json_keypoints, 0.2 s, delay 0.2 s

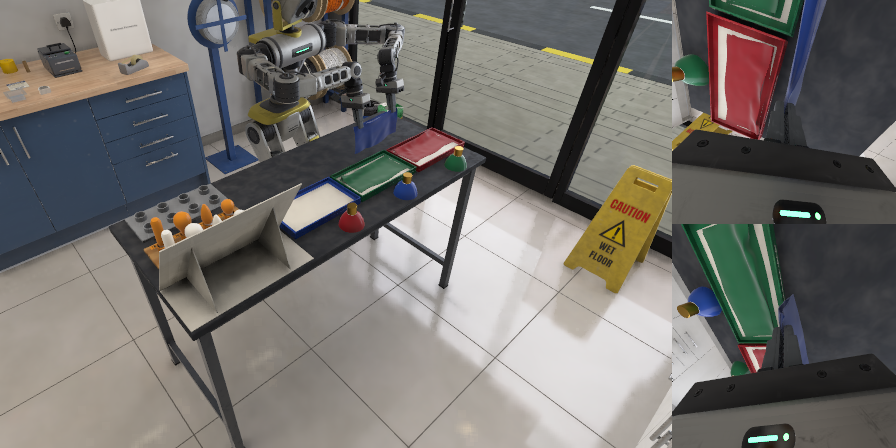R 434 -31 164, 25 -2 -97, -96 9 -25, 3. L 451 170 164, 24 -3 -97, -97 7 -24, 3. Base. Camera 1372 -1294 967, -49 59 -64, 77 64 0
{"right": {"points": [403.9, -28.2, 280.7, 444.8, -31.9, 167.3, 422.4, -29.9, 161.5]}, "left": {"points": [421.5, 172.8, 280.5, 439.4, 170.6, 161.3, 461.8, 169.0, 166.9]}, "base": [0.0, 0.0, 0.000]}

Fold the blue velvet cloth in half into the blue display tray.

{"right": {"points": [403.8, -28.9, 280.6, 444.8, -32.6, 167.3, 422.3, -30.7, 161.5]}, "left": {"points": [421.9, 172.1, 280.5, 441.3, 169.8, 161.7, 461.1, 168.4, 166.7]}, "base": [0.0, 0.0, -0.224]}
